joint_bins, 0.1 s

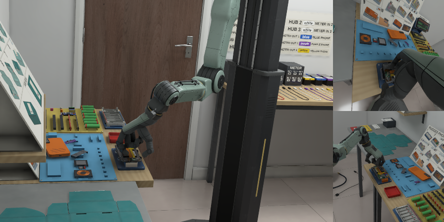R joints -27 5 92 -28 -91 82, 525 130 47, -6 14 -99, 55 -82 -15, 35, tips 21 18 135, 20 93 136, 8 52 89, -13 48 79. Torso joints 779. Camera 1319 1511 705, -53 -80 -29, -85 53 9

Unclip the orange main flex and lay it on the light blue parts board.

129 126 130 128 131 124 75 129 130 125 129 127 126 128 128 128 128 128 128 128
